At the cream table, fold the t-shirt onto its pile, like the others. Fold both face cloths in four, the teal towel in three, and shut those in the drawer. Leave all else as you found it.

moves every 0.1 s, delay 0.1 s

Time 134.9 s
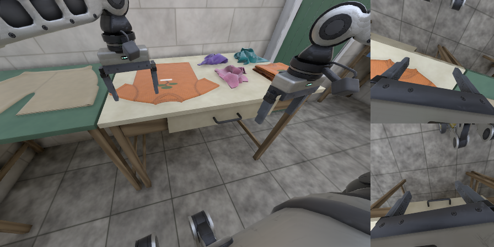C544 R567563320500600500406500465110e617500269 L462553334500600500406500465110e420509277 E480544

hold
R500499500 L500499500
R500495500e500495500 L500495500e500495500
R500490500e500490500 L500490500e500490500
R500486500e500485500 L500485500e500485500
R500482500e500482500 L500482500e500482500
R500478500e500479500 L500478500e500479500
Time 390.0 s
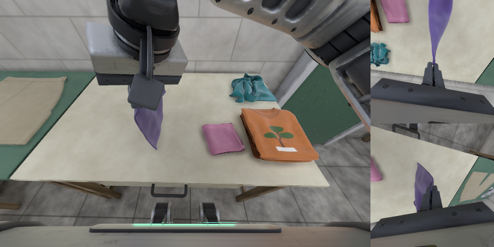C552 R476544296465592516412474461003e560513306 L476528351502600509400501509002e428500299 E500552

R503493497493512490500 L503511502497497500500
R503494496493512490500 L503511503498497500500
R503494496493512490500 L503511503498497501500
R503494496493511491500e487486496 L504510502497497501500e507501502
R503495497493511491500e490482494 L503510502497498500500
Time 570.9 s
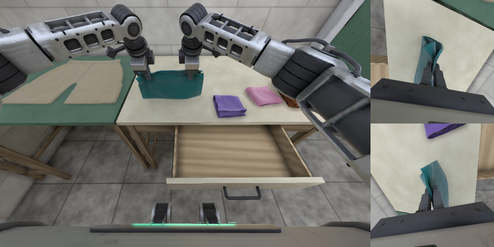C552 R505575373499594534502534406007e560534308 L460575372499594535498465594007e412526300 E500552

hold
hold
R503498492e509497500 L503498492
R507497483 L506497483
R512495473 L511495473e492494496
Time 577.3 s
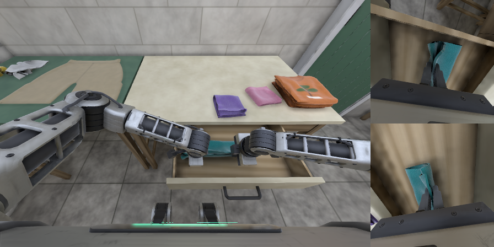C552 R554630308500596526501526404007e618555266 L509630307500596526499474596007e441556302 E500552

R500502497498500500500 L500502498498500500500
R500505495496500500500 L500505495497500500500
R501509493494499499500 L500508493495500500500
R501511491493499499500 L500511491493500500500
R501512490493500500500 L500512491492500500500
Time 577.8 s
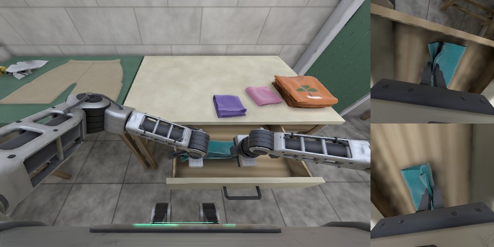C552 R554633305500598519502519402007e617556267 L509633304500598520499480598007e441558301 E500552

R500512491492500500500 L500512491492500500500
R500513492491500500500 L500513492492500500500
R500513493492500500500 L500513492492500500500
R500511493493500500500 L500510494493500500500
R501507495495500500500 L500508495495500500500
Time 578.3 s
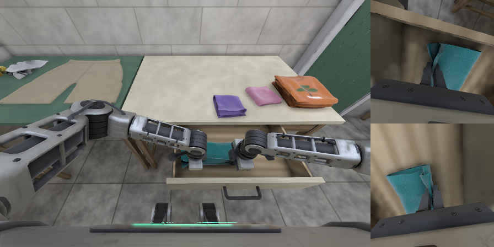C552 R554640301500600505502505400007e615558269 L510640300500600506499494600007e441561299 E500552

R501504498 L500505497497500500500
hold
R500502499
hold
R500501499499500500511 L499503500500500500511
R500500499 L499502499
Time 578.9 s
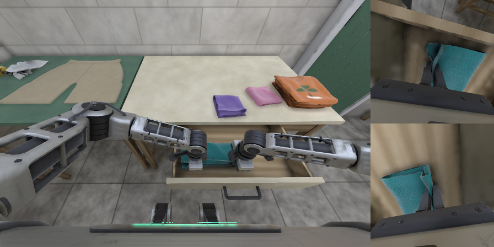C552 R555641300500600503502503400016e615559269 L510640300500600504499496600013e441562299 E500552

R500498498499500500514 L499501497499499500517
R500497496499500500500 L500498496
R500497494498500500500 L500498494498500500500
R500498491 L500498491e501498501
R500499489498500500500 L500498488498500500500e501498501
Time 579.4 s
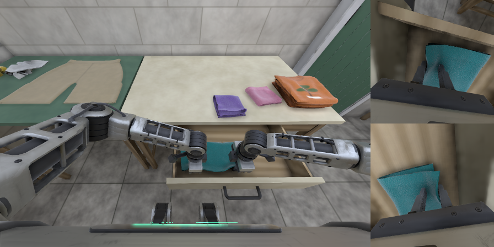C552 R555640297500600501502501400030e615558268 L509640297500600501498499600030e441562299 E500552

R500499487 L500498487
R500497488499500500503 L500497488499500500500
R501491491 L500492491
R500484495 L500484496
R500475501 L500474501
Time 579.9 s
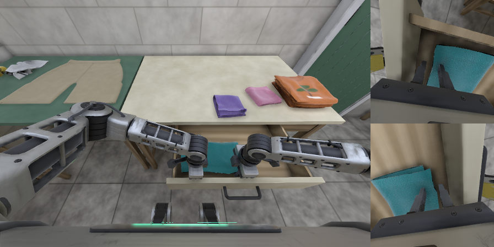C552 R555636292500600499502499400033e617556266 L509636292500600500498500600030e440561300 E500552

R500467505 L500467504
R500462510 L501462509
R499461513 L500461512
R499464514 L500464514
R500470514 L500470514
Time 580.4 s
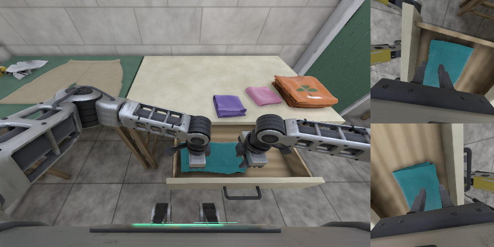C552 R554616297500600499502499400033e619549268 L509617296500600500498500600030e438551303 E500552

R500482509 L500483509
hold
L500500500
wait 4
R500501501
hold
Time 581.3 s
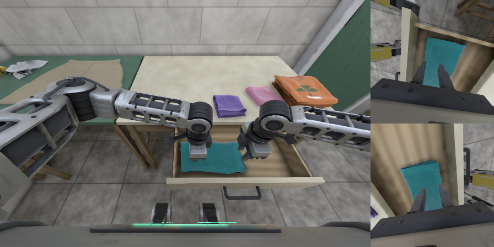C552 R554612300500600499502499400033e619548269 L509612299500600500498500600030e438549304 E500552

hold
hold
R500494506502500500503 L496494500
R501487515503499500507 L491487501
R502481525504499500500e498490508 L485480502e485485502
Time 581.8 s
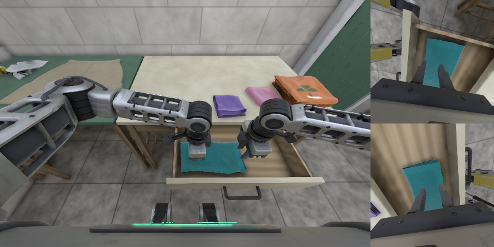C552 R555609303500600502502502400040e619547270 L508609299500600500498500600030e436547304 E500552

R502479532505499500503 L479477501
R502482536506499500500 L475477501
R503487537506499500500 L471480501
R503491540507499499500 L468482501500499501500
R502494542507499499504 L464483501
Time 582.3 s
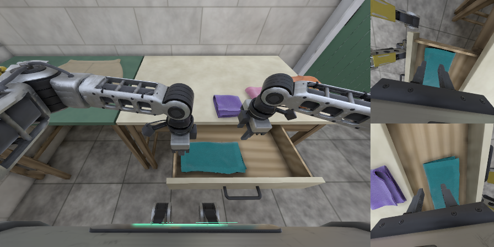C552 R556601322500599512504512401043e616544275 L494598299500600500497500600030e421539302 E500552

R502495542506498500500 L461484502500498500500
R502496541506498500500 L459486502
R502498539506499500500 L459488501499498500500
R502500535505499500500 L460490502
R502504532 L460492502500498501500
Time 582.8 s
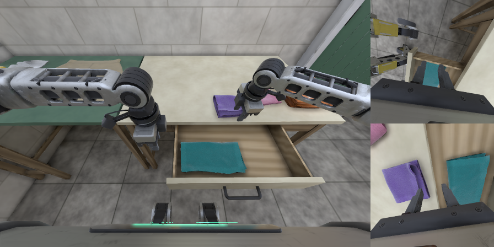C552 R557600343500598522507522403047e610545282 L472591300501600500494500600030e400535292 E500552

R502508528 L461494502500498501500
R501509521e489500511 L468496503500498500500e474492475
R501507514 L477497502
R501504507 L487498501500499501500
R500502502
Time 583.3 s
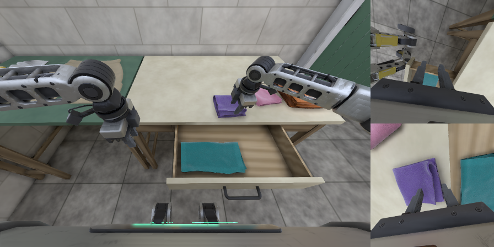C552 R557603354500597523507523403047e605546287 L457589301500600500492500600030e388532280 E500552

hold
hold
hold
hold
R501507501
R501513501
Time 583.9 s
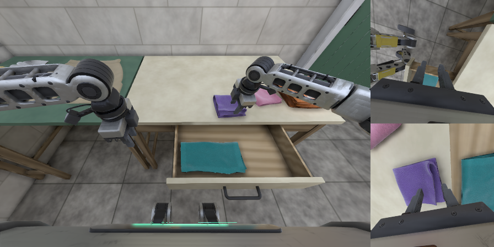C552 R557604354500597523507523403047e605546287 L457589301499600500491500600030e388532280 E500552

R500517501
R500515501
R500510501500501500500
hold
hold
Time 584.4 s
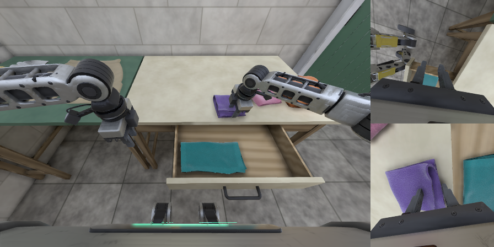C552 R557611354500597523506523403047e604549287 L457589301499600500491500600030e388532280 E500552

hold
hold
hold
R501499500
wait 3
R500501500
R500502501
R500504501
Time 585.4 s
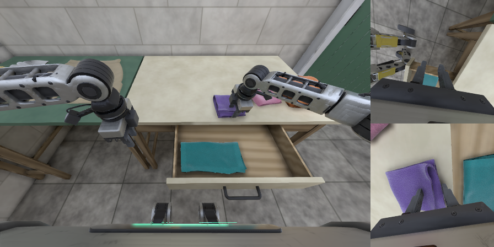C552 R558611354500597523506523403047e604549287 L457589301499600500491500600030e388532280 E500552

R500504501
R500504501
R500504501
R500504501
hold
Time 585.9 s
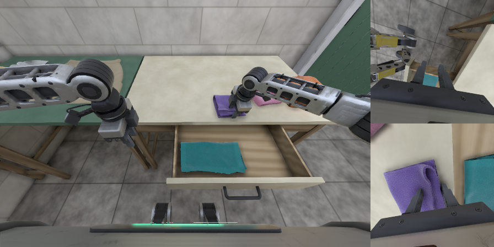C552 R558612355500597523506523403047e603549287 L457589301499600500491500600030e388532280 E500552

R500503500
R500504501
R500505501500500500494
R500506501
hold
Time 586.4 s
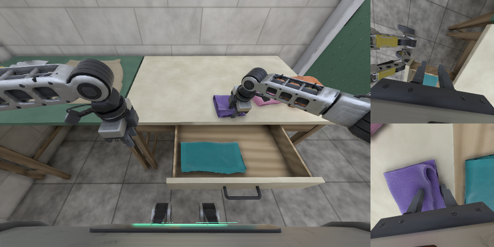C552 R558613355500597523506523403041e603550287 L457589301499600500491500600030e388532280 E500552

R500504499
R500505499499500500493
hold
R500504498500500500493
R500505499501499500500
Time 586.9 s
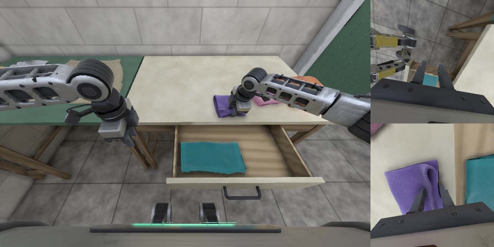C552 R557613356500597524506524403029e603550287 L457589301499600500491500600030e388532280 E500552

R500506498502499500493
R500505498502500500500
R501506498502500500492
R501507498502500500500
R501507497503500500491
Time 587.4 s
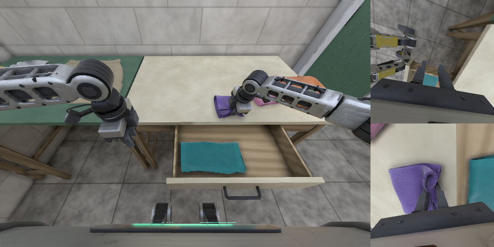C552 R557613356499595530507530405019e605550286 L457589301500600500491500600030e388532281 E500552

R501507497505500500491
R501507497504501500492
R501507498501501500492
R501507498499500500493
R501507498498500500493
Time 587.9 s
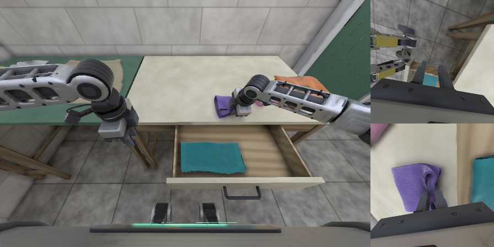C552 R557612356498593537507537407013e607551283 L457589301500600500491500600030e388532280 E500552

R501507497498500500494
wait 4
R501502497498501499500
R501496496
R501488497
R501480499500500499500
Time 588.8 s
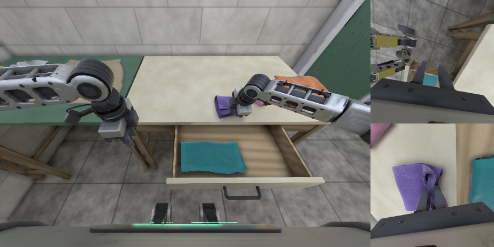C552 R557611355499593536506536407012e608549283 L457589301499600500491500600030e388532280 E500552

R500477502502500499500
R500477504
R500481505502500500500
R500486505
R499493503501500500500
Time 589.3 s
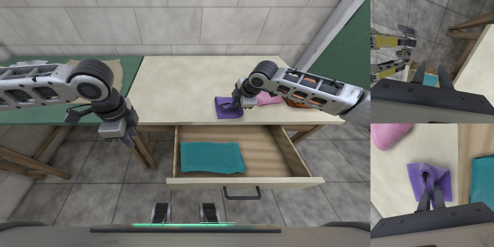C552 R558600356500592539507538408011e608546284 L457588301499600500491500600030e388532280 E500552

hold
R500500500
hold
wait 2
R500503500
R500507500
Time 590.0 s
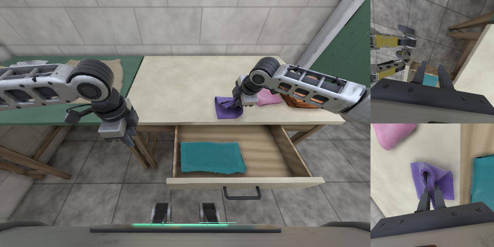C552 R558599357500592539507539408011e608546284 L457589301499600500491500600030e388532280 E500552

R499511500499500501500
R499514499
R500515499
R500515499499500500500
R500515498
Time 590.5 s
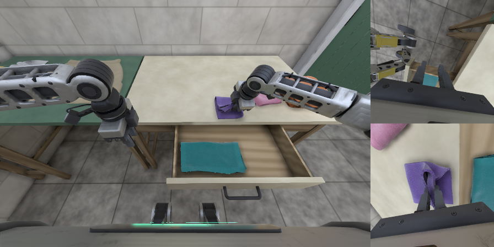C552 R557606357499593538507538408011e607549284 L457588301499600500491500600030e388532280 E500552

R500515497499500500500
R500511497
R500508498499500500500
hold
R500503499
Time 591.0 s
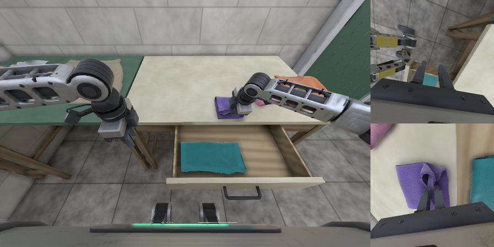C552 R557611356499593537507537407011e607551284 L457589301499600500491500600030e388532280 E500552

hold
hold
R501504498
R502505496499500500500
R502505492
R502505490498500500500
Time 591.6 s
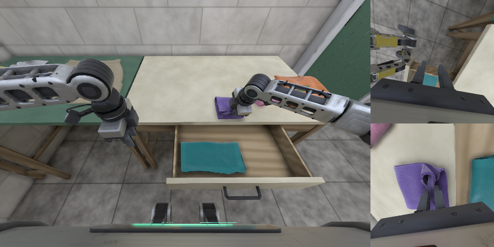C552 R557611354499593537507537407012e608551283 L457589301499600500491500600030e388532280 E500552

R501504488
R501504487
R501504487
R501504487
R501504489
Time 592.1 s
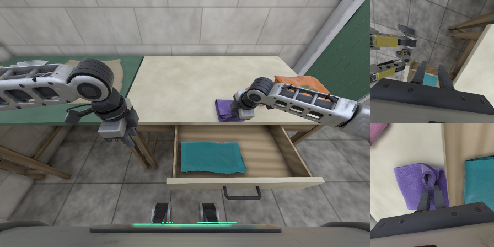C552 R558611349499593537507537407012e610551280 L457589301499600500491500600030e388532280 E500552

R501504491
hold
hold
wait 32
R500505494
R500505491
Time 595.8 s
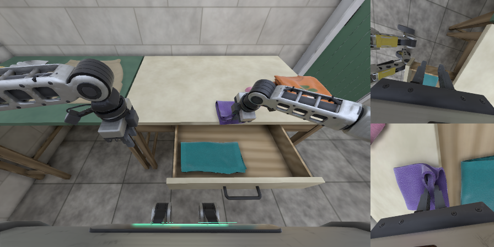C552 R558612347499593536507536407012e611551279 L457589301499600500491500600030e388532280 E500552

R501504490
R501504491
R500504493
hold
hold
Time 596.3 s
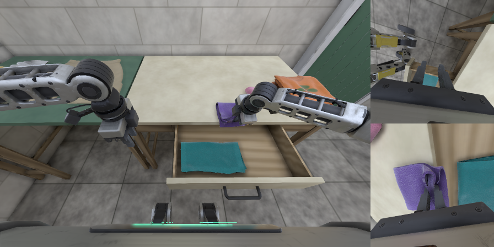C552 R558612344499593536507536407012e613550277 L457589301499600500491500600030e388532280 E500552

hold
R500503497497500499510
R500501496497500499523
R501500495
R501497494500501500503
R500498490501501500500e506495495
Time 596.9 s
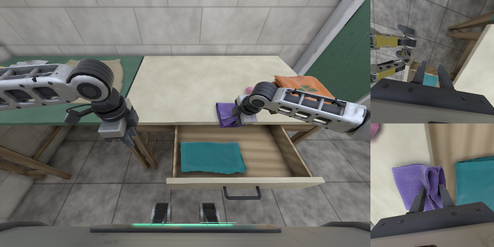C552 R558611342500594534507534406038e613550277 L457589301499600500491500600030e388532280 E500552

R500499487504500500500
R500499486507500500500
R500499484510500500500
R500497485513500500500
R500495486515500500503
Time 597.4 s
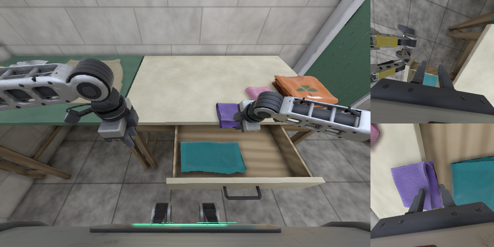C552 R558610334500589546507546411038e618549269 L457588301499600500491500600030e388532280 E500552

R500494488516500500500
R500494489517499501500
R500496491517499500500
R500497493516500500500
R500498496516500500500
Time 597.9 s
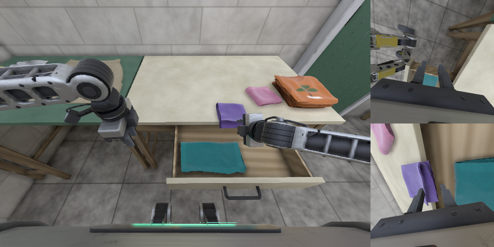C552 R558608328499571570507570429041e622551260 L457588301499600500491500600030e388532280 E500552

R500500498516500500500
R500501499514500500500
R500500499510500500500
R500500499506500500500
R500500500
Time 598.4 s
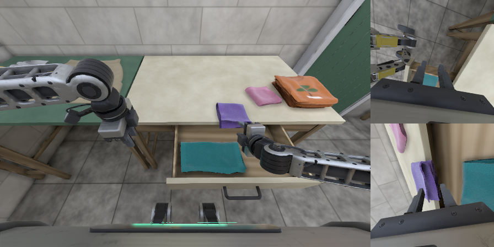C552 R558608327499553585506585448041e622555256 L457588301499600500491500600030e388532280 E500552

hold
hold
R500501502503500500513
R499503504507500501532
R499505506511500501500
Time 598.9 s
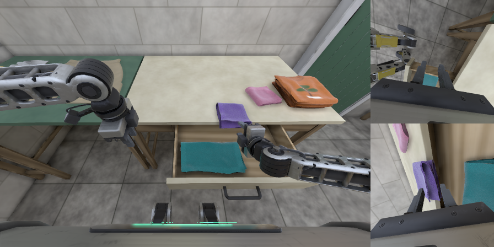C552 R558608328499549587506587451064e622556256 L457588301499600500491500600030e388532280 E500552

R499506509513500501500
R499506512510500501500
R499505514507500501500
R499504515505500500500
R500505515503500500497
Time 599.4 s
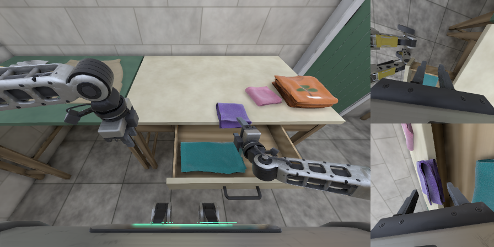C552 R557611334498533595504594468073e618562257 L457588301499600500491500600030e388532280 E500552

R500505515501500500497e495502509
R500504515
R500504512
R500503508
R500501504
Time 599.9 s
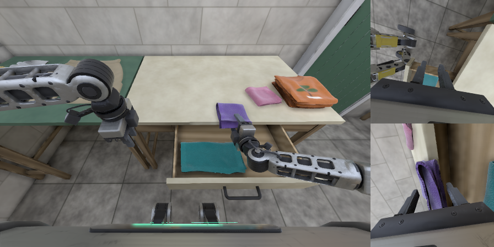C552 R557613341498531595504595469070e616564261 L457589301499600500491500600030e388532280 E500552

hold
hold
R500500500
R500500500500500500478
hold
R499500500500500500460
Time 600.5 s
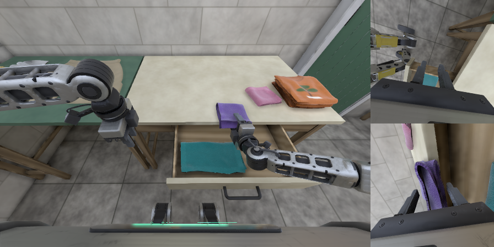C552 R557613342498531595504595469055e616564261 L457589301499600500491500600030e388532280 E500552

R499500500500500500481
R500500500500500500497
R500500500500500500490
R500500500500500500490
R500500499500500500490
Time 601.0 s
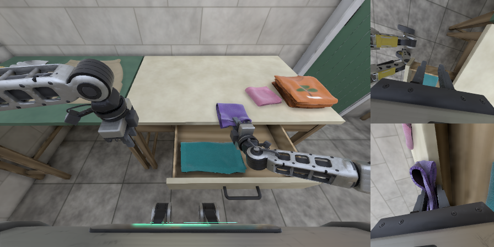C552 R557613342498531595504595469023e616564261 L457589301499600500491500600030e388532280 E500552

hold
hold
R500501500499500500490
R500501500499500500490
hold
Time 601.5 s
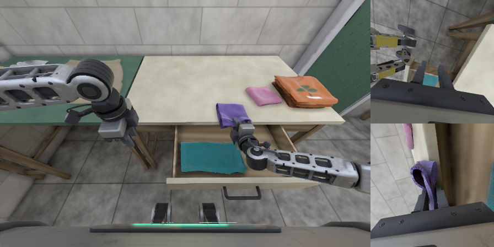C552 R557613342498531595504595469020e616564261 L457589301499600500491500600030e388532280 E500552

hold
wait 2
R501495500497501501500
R501490501494501501500
R501484502491500500500
R501480502488500500500
